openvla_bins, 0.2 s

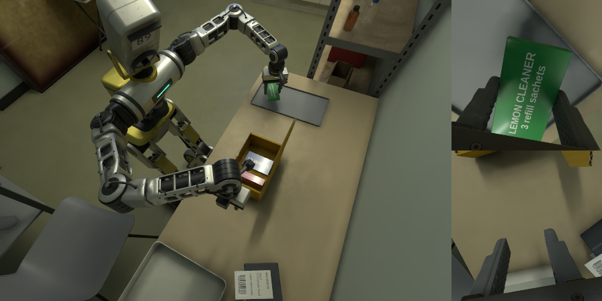R 13 161 715, 5 51 86, 87 40 -28, 39. L 230 -293 1139, 5 51 86, -100 8 1, 57. Base. Camera 908, -5 -51 -86

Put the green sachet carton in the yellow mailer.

128 128 128 128 128 128 90 119 141 94 126 114 103 114 128 128 128
